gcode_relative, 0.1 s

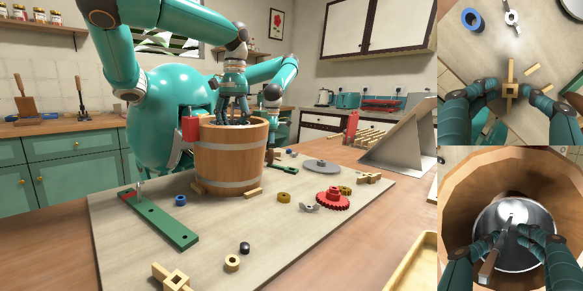R 431 -89 186, -1 -3 -100, -100 -1 2, 26, tips 0 -24 145, 12 19 147, -12 19 146. L 382 199 41, 0 -1 -100, 67 -75 1, 40, tips 0 28 145, 12 -28 146, -12 -28 146. Base. Camera 825 -518 296, -69 67 -28, 69 72 0

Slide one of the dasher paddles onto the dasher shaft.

T1 G91 G1 X0.2 Y0.2 Z24.5 A0.0 B0.0 C0.0 S23.9
T2 G91 G1 X0.0 Y0.0 Z0.0 A0.0 B0.0 C0.0 S41.9
